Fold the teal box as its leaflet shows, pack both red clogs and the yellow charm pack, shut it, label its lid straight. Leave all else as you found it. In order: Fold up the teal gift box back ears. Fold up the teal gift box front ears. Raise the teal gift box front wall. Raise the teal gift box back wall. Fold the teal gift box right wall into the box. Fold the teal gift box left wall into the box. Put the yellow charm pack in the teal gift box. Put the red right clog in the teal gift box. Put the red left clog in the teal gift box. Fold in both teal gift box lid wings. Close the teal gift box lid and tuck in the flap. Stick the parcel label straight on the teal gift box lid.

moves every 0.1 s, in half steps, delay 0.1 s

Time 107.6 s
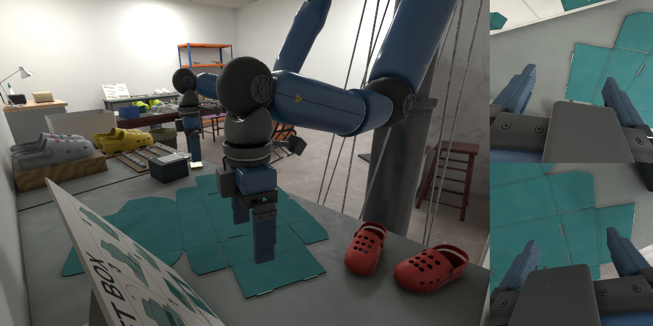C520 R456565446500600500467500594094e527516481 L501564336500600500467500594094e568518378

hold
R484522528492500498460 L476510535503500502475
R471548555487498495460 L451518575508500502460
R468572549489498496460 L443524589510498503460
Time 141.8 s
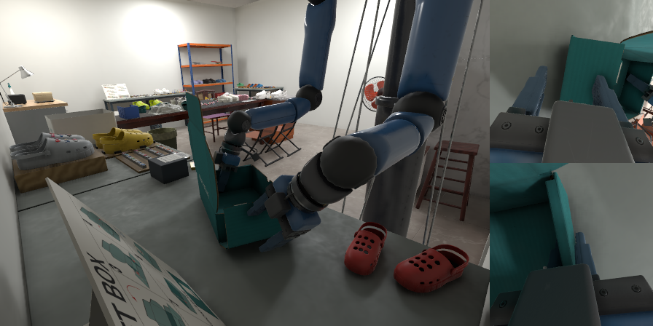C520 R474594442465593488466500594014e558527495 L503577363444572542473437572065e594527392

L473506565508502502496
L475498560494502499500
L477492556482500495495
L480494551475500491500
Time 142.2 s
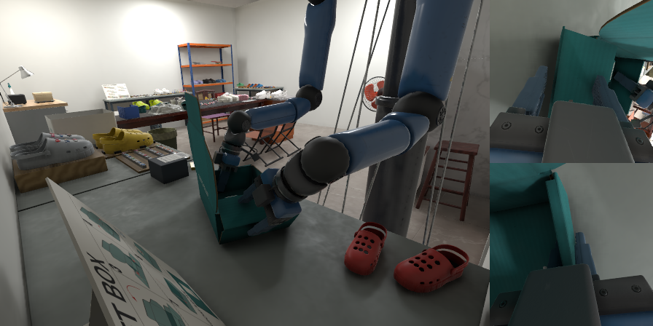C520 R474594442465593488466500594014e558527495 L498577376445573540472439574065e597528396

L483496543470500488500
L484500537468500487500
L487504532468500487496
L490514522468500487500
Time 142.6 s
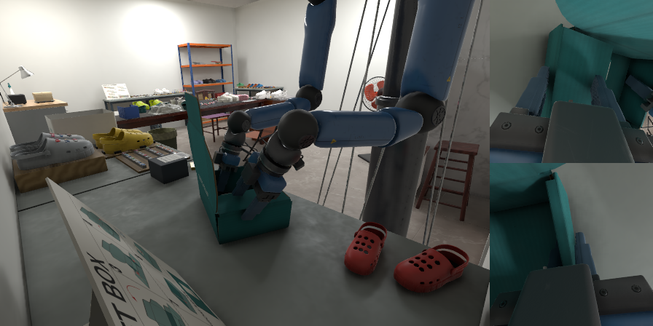C520 R474594442465593488466500594014e558527495 L495577385452586520467461586057e598528398

L492526514467500489494
L495538504467500489500
L498550499472502489485
L502552492476502489500
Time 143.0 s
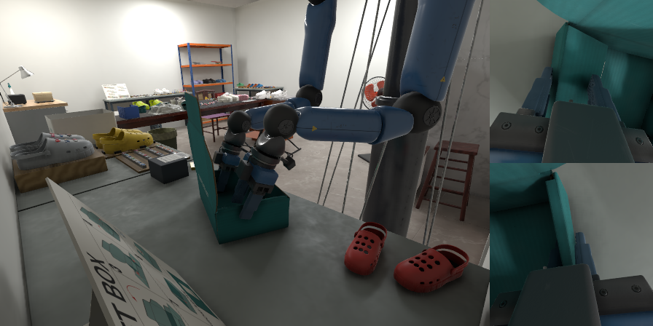C520 R474594443465593488466499594014e558527495 L494582385460592497465488593040e596528398

L503554495484500491485
L503546486490500494500
L505542487494500494500
L506538485491500495497
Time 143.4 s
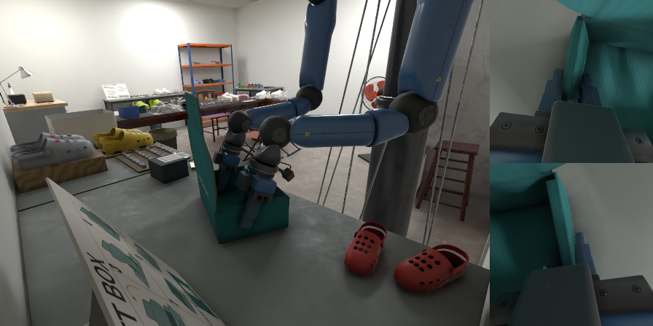C520 R474594443465593488466500594014e558527495 L495590383464593487465499594026e595528398

L506528481487500495500
L508520477480498491500
L509512475475498488500
R499510502 L507512479484500491500
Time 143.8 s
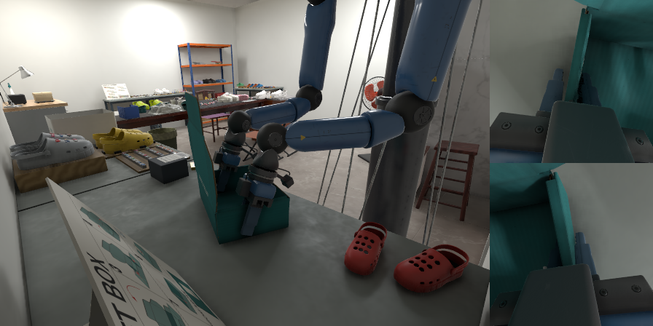C520 R474594442465593487466500594014e558527495 L496593380469591474465514593025e593527399

L505512487493500496500
L504510489497500498503
hold
hold
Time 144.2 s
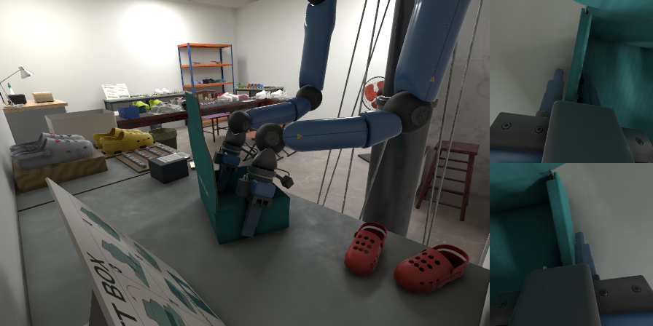C520 R474594442465593487466500594014e558527495 L496593379470591472465517592024e593527399

hold
hold
hold
L504520493
L504528493
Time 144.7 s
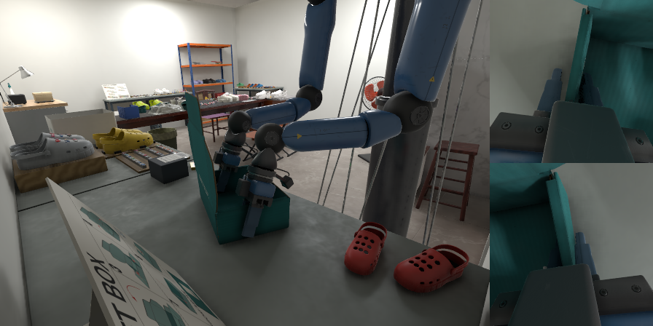C520 R474594442465593487466500594014e558527495 L497593379470591471465518592028e593527399

R499510502500498500500 L504536493
L504542493
L502538492
hold
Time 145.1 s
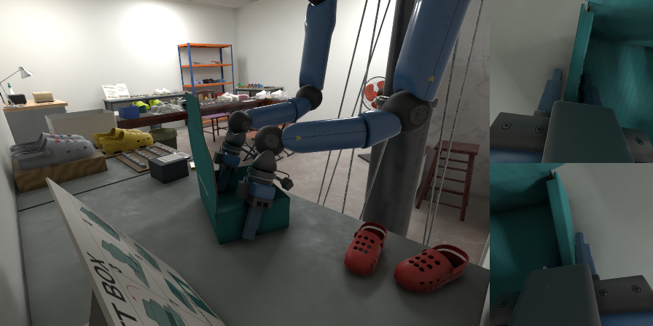C520 R474594442465593487466500594014e558527495 L497594379471592472466517592027e591527399

hold
hold
R497508501500500500510 L497512498511500509509
R496504500500500500523 L492486502523502513500
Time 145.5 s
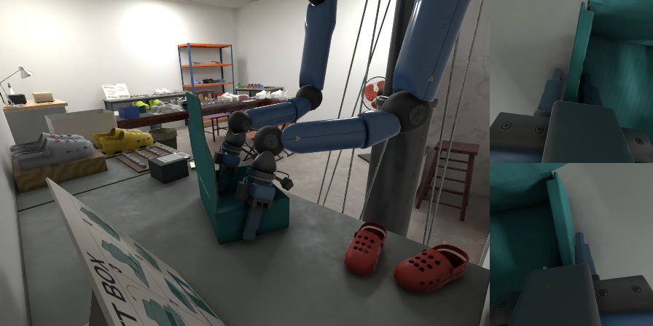C520 R474594442465593487466500594014e558527495 L497594380472592474466516593027e592527399

R495502497 L491446500518502513500
R495492497 L495410502509502508500
R498452499 L500396504506502506500
R499410502 L503402499505500503507
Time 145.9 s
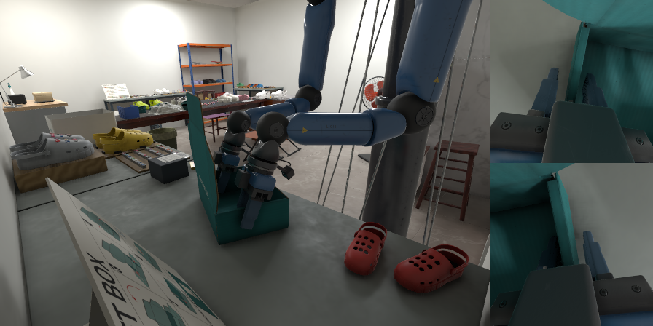C520 R473592442466593488466500594037e558527495 L495580380466593485466503594036e595528398

R499394502 L524426477503500502500
R496400507500502500508 L548454451502500501509
R480428535502502497500 L563480432
R464462567501502494510 L569496426502500501509
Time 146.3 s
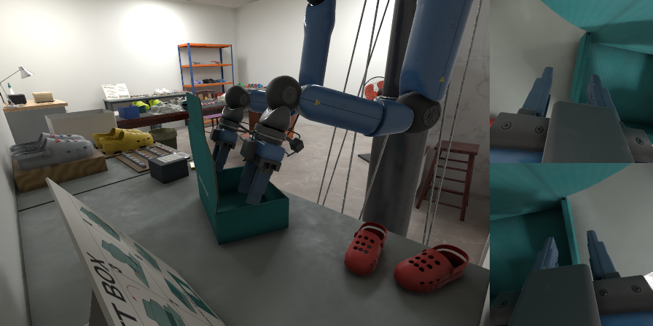C520 R472570443465593488466500594045e557527495 L503566373465593487466500594052e601528399

R454488586502502492500 L569502426
R450502596504502493511 L569502426498500499509
R449506598504502493500 L571504427
R450506596502502492510 L568504433
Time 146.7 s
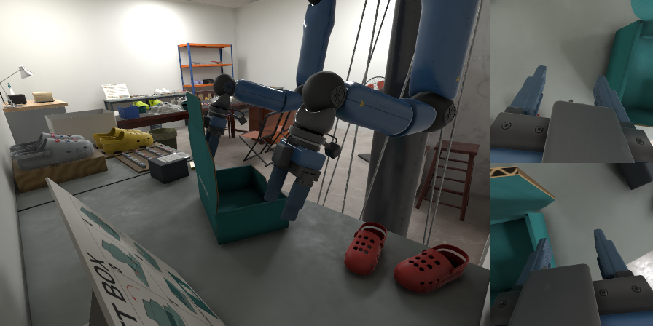C520 R462567463470595490468500595066e552527496 L518566357464593488466500594070e608528403

R453504595502502492500 L541502456
R451504594504502493509 L513502485
R451506594504504493500
R451510594504504493507
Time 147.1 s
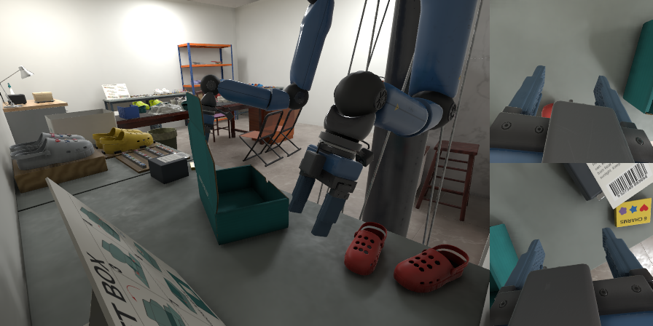C520 R451568484476597492469501595085e542524499 L526566349464593487466500594070e609527404

R456526590504502493500
R463546582503502495500
R473570565
R482580547
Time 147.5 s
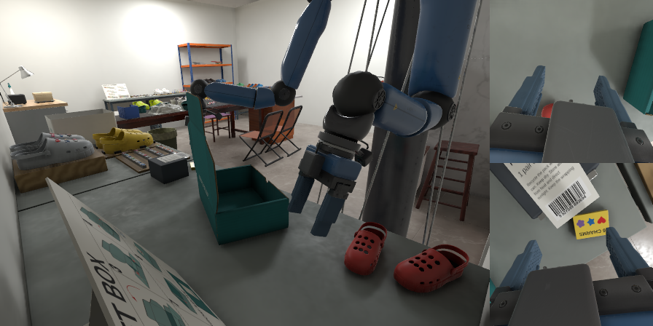C520 R442576503481598493471501596092e533521503 L526566349465593487466500594070e609527404

R492554526502500501500
hold
hold
hold
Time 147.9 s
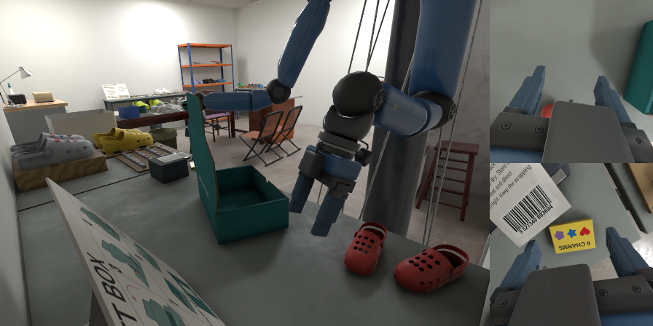C520 R440586508481598494470500596092e531521504 L526566349465593487466500594070e609527404

hold
hold
R502500501
R503498502 L501498498
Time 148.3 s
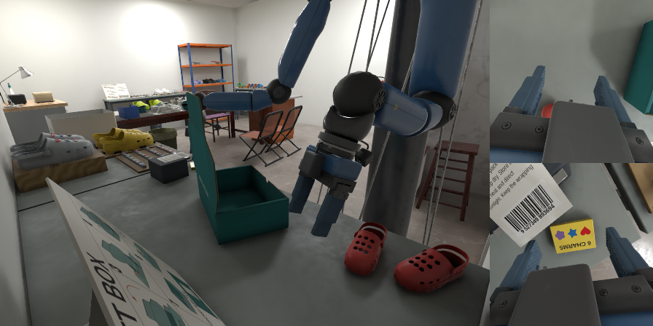C520 R441585508481598494471500596092e531521504 L526567349465593487466500594070e609527404

R505496503
hold
hold
hold
R498528499500498500500
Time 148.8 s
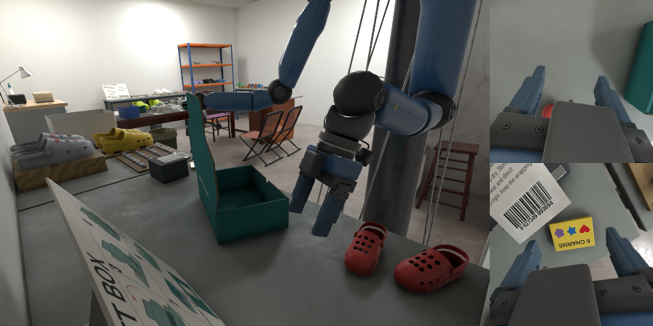C520 R441585508481598494471500596092e532521504 L526566349465593487466500594070e609527404

R498554499499498502497
R500552500
R500538500
R500520500
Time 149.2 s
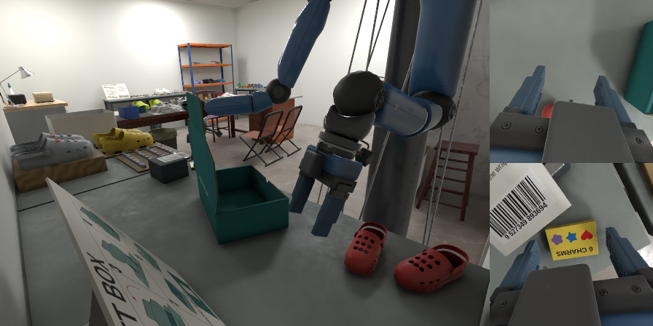C520 R441595508480598494470500595091e530520504 L526566349465593487466500594070e609527404

R500504500500500500497
hold
R503500499500500500497
hold
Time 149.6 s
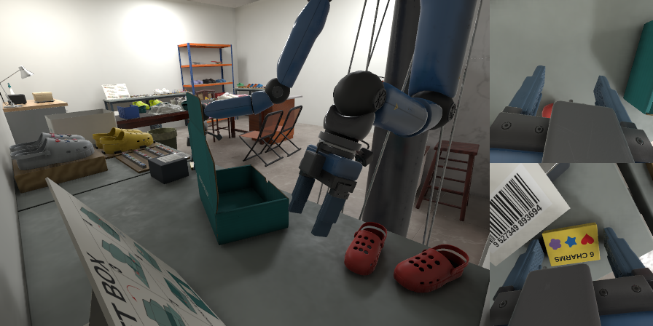C520 R441596508480598494470500595083e530520504 L526566349465593487466500594070e609527404

R500500500500500500497
hold
R500498500500500500497
hold
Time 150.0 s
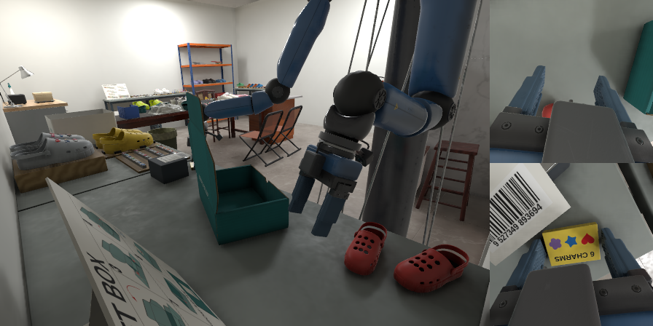C520 R441596508480598494470500595077e530520504 L526566349465593487466500594070e609527404

R500500500500500500497
hold
R500500500500500500497
hold
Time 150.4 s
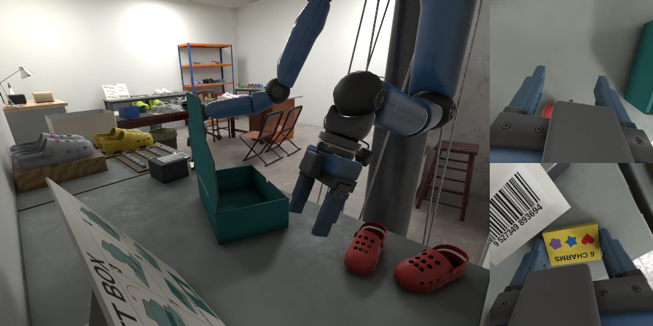C520 R441596508480598494470500595071e530520504 L526566349465593487466500594070e609527404

R500498500500500500497
hold
R502492501
R506458501500500500497
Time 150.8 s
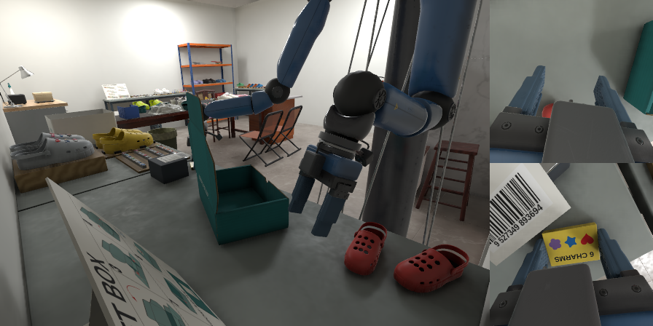C520 R441596508480598494470500595069e531520504 L526566349465593487466500594070e609527404

R511420504
R513400505
R518400501
R525408484
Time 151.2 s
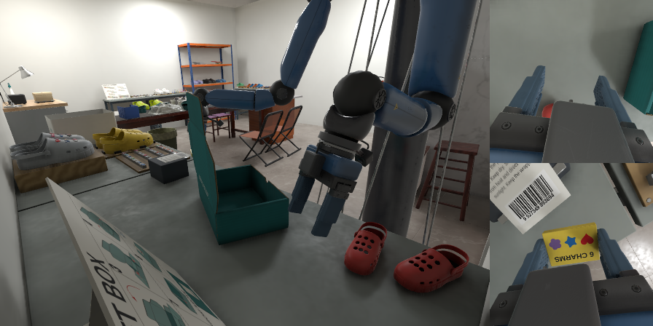C520 R444576509480598494470500595069e535522504 L526566349465593487466500594070e609527404

R533424461
R542454439501498498500
R550480420
R552494412500498500500
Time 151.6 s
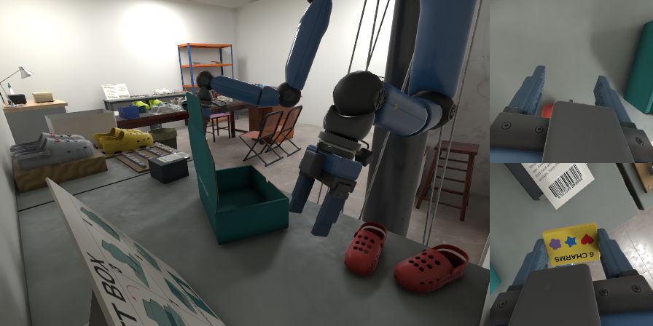C520 R453565496480598494469499595069e543525501 L526566349465593487466500594070e609527404

R552498412
R552500412498498499500
R551500414
R549500413498498499500
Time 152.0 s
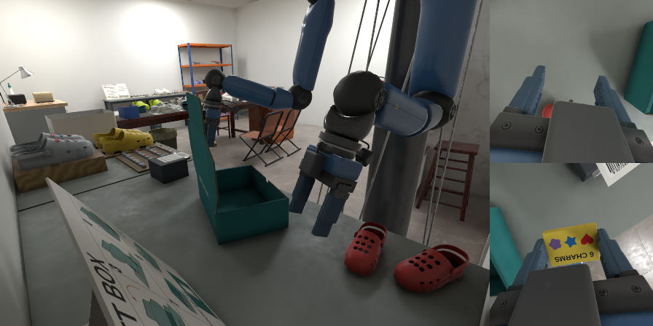C520 R464564477480598494468500595069e552527498 L526566349465593487466500594070e609527404

R550500411
R550502411500496500500
R546500411
R540500408
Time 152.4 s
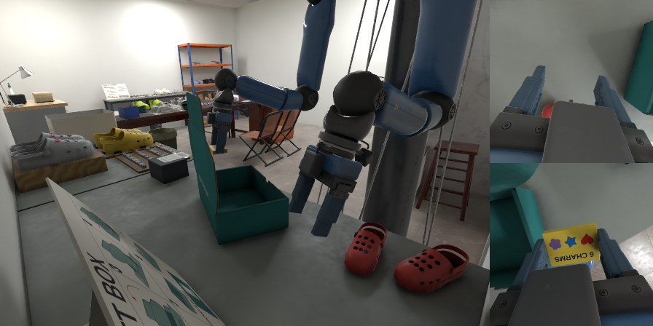C520 R475565457480598494466499594069e556527496 L526566349465593487466500594070e609527404

R533502406
R525504404
R518504400
R515504400
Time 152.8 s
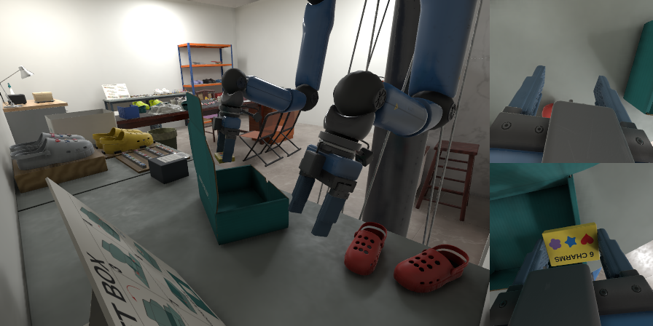C520 R481565435480598494466499594069e552526489 L526566349465593487466500594070e609527404

R515502400
R517502401
R515502408
R508502445
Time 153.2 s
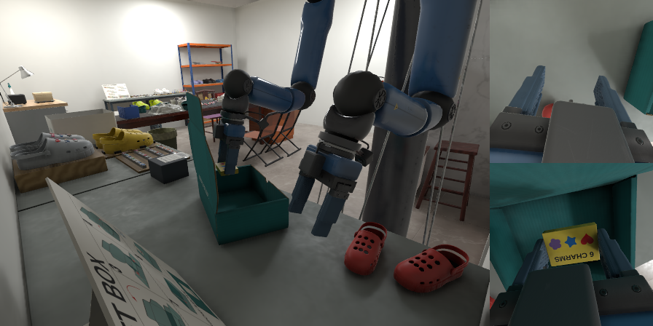C520 R484566414480598494466499594069e547523477 L526566349465593487466500594070e609527404

R503500483
hold
L501498503
hold
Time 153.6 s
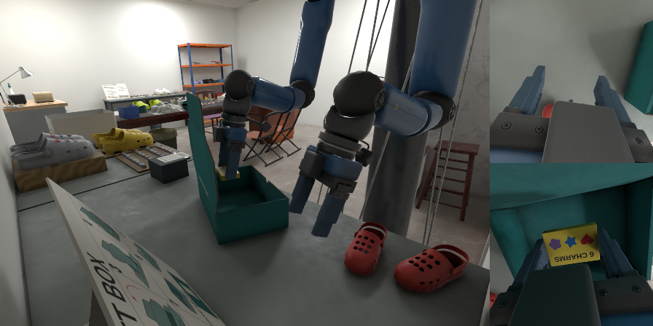C520 R485566411480598493466500594069e546522476 L526566349465593487466500594070e609527404

hold
R495536497
R491572495498498499500
R490586497
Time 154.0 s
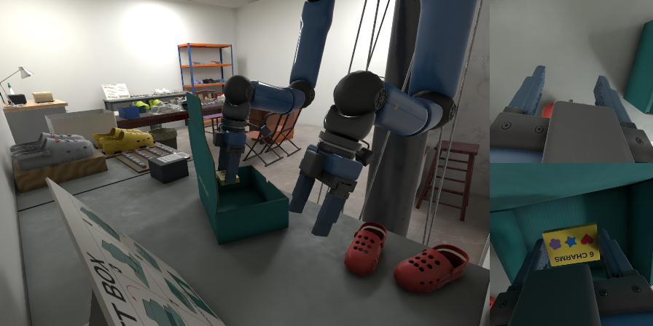C520 R484574411481598493466500594069e546522476 L526566349465593487466500594070e609527404

R490582497
R492570498
R497556498
R500544500
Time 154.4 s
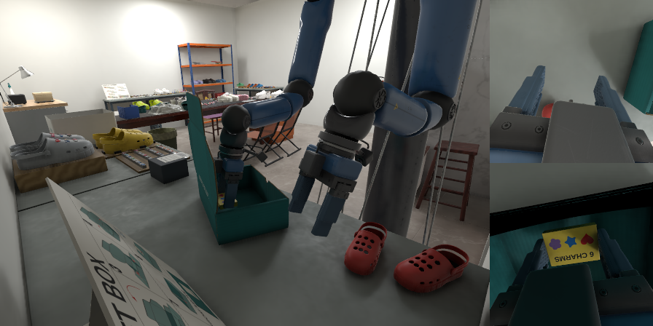C520 R482590410481598492465500594069e544521475 L526566349465593487466500594070e609527404

R502536501500500500514
R500520500
hold
hold
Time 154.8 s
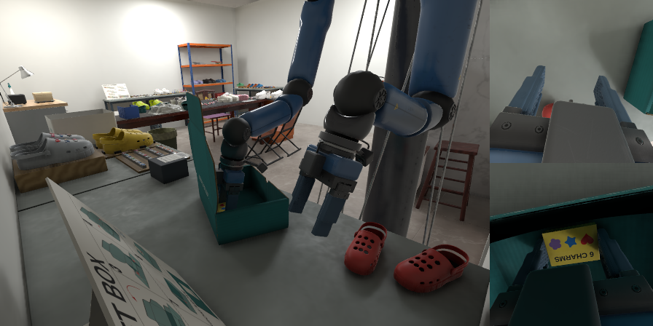C520 R482595410481598493466500594069e544521474 L526566349465593487466500594070e609527404

hold
hold
hold
hold
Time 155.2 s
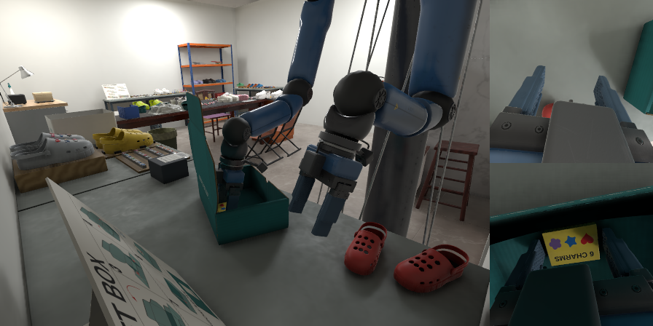C520 R482595410481598492465500594083e544521474 L526566349465593487466500594070e609527404

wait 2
R503464502
R511426504
R525412509
R535412515
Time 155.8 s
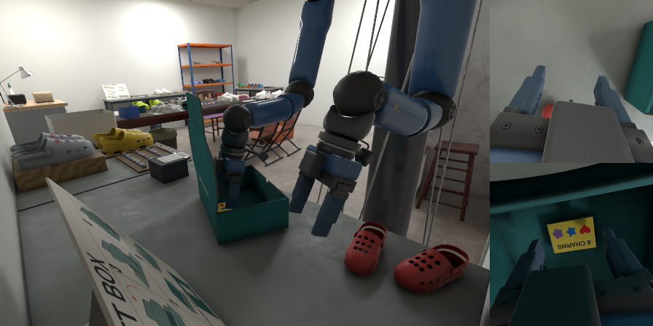C520 R485582411481598492465501594083e547523477 L526566349465593487466500594070e609527404

R534418533
R525430553501500503497
R504460578500500504500
R485486595499500506500
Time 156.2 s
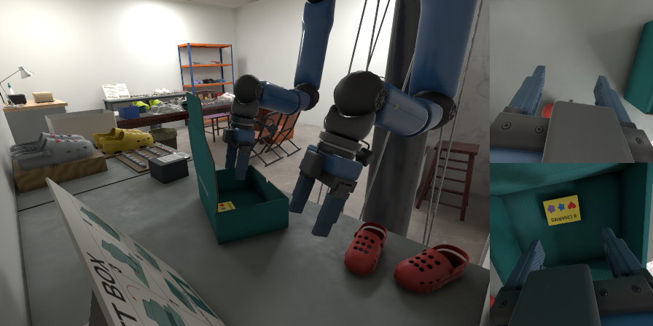C520 R489568425478597491465500594083e554526486 L526566349465593487466500594070e609527404

R477498602499500506500
R477498602499502506500
R479498603498502508497
R478498600498500508500
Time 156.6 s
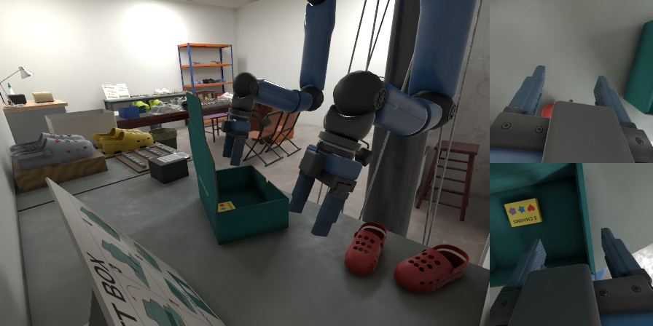C520 R484567445474596490466501594077e562528498 L526566349465593487466500594070e609527404

R478498600499500506497
R478498600499500506500
R478498600499500506500
R473498600498500508497
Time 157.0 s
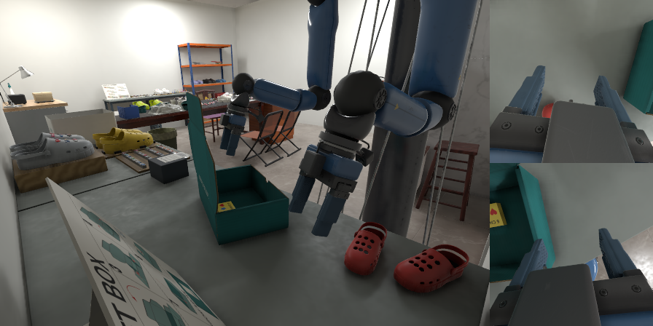C520 R480567467470594487465501594074e571528502 L526566349465593487466500594070e609527404

R461498593500500509500
R448498581501502507500
R424500545
R411500512
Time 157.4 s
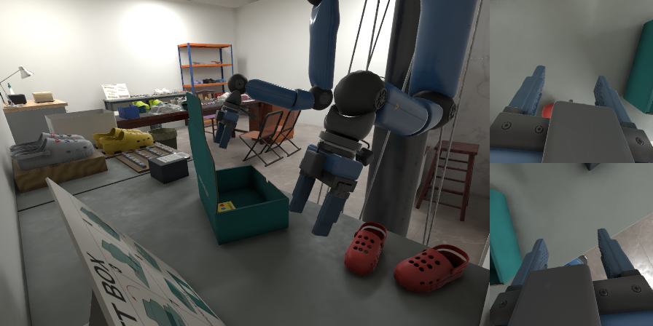C520 R468567484465593487466501594071e566528501 L526566349465593487466500594070e609527404

R438500500
R480500498500500500500
R501498498
hold
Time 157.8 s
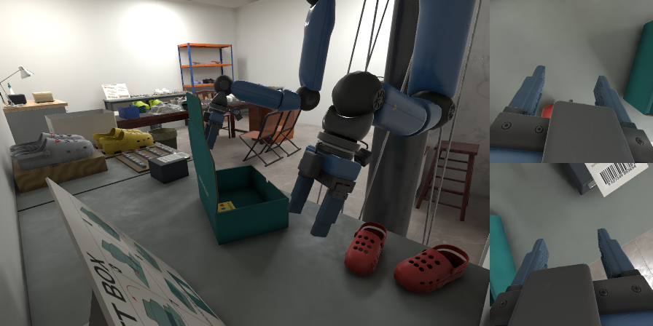C520 R460567484466593487465501594071e559527500 L525566349465593487466500594070e609527404

hold
hold
R497500501 L496500500 B500499501
R498500503500502500500 L491500500 B499498503
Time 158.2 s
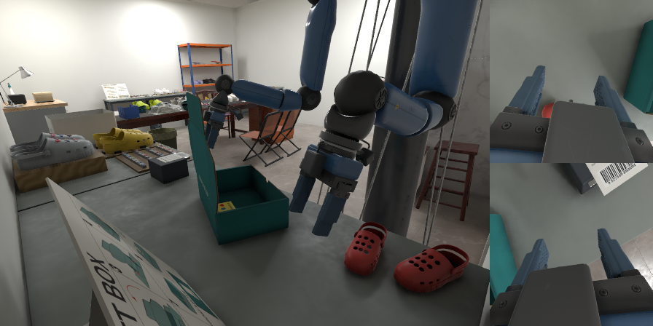C520 R460566484465593487465500594071e559527500 L526566349465593487466500594070e609527404

R501500507 L487500499500502500500 B498496507
R503500511500504500500 L483500502500506500500 B496495511
R503498515500506500500 L476498502500506500500 B495493514
R504498518500508500500 L469496501500506500500 B494492516
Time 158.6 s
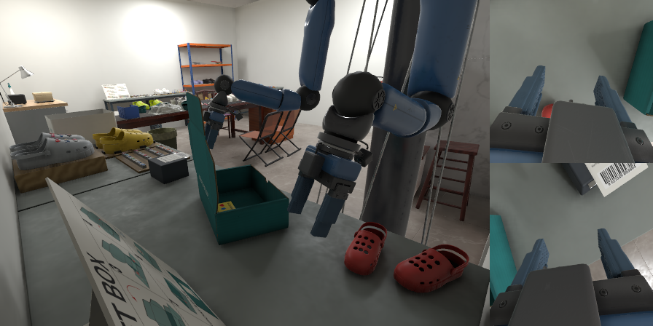C520 R460567484465593487466500594071e558528501 L525566349465593487466500594070e608528404

R504500518500508500500 L467498502500508500500 B494491518
R501502519500508500500 L465500501500508500500 B494491520
R501500519500508500500 L462500502500508500500 B494490521
R503500520500508500500 L461500501500508500500 B494490521
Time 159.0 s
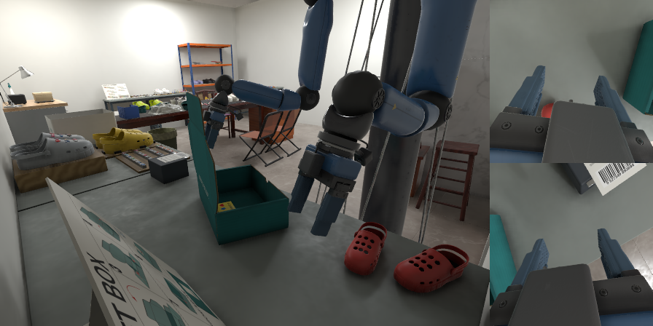C520 R460567484465593487466501594071e558528504 L525566349465593487466500594070e607528405

R503500520500508500500 L463500500502508501500 B493490521
R502500517500508500500 L467498502502508501500 B494491520
R503498515500508500500 L469498501500508500500 B494492517
R502498513500506500500 L475500500500506500500 B495493515
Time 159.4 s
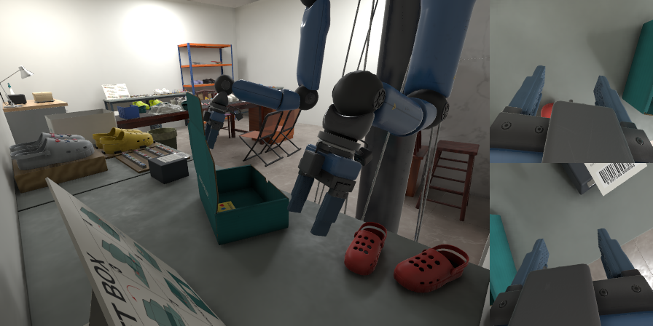C520 R460567484465593487466501594071e558528506 L526566350465593488466500594070e607527406

R501500510500504500500 L478500499500504500500 B496495512
R501500507 L484500500500504500500 B498496509
R501500503502502501500 B499498505
R500500500 L497500498
